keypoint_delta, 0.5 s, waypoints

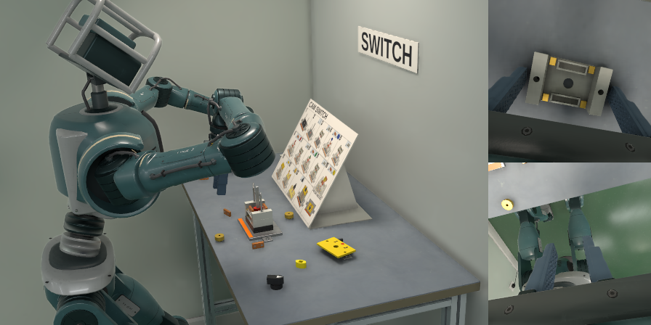R -98 563 1355, -16 99 -5, 25 -1 -97, 33. L -48 768 2037, -5 94 34, 99 0 16, 103. Base. Camera 1586, -2 35 94, 100 7 0

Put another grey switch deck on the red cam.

L500499500475500496525500504 B500500500
